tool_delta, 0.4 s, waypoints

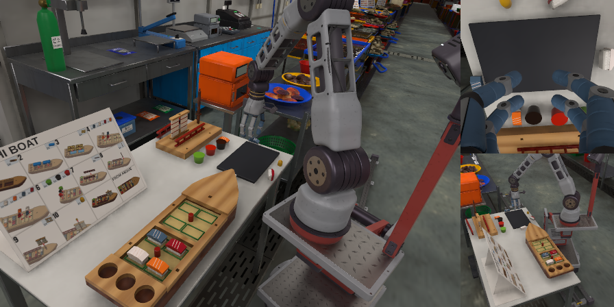R 140 555 1085, 0 100 -2, -52 -2 -86, 37, tips 18 -27 147, 18 27 147, -18 27 147, -18 -27 147. Base. Camera 1507, 5 52 85, 100 -10 0

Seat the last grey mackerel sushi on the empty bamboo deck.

R471353536501500501499t500500500i500500500m500500500r500500500 B500500500
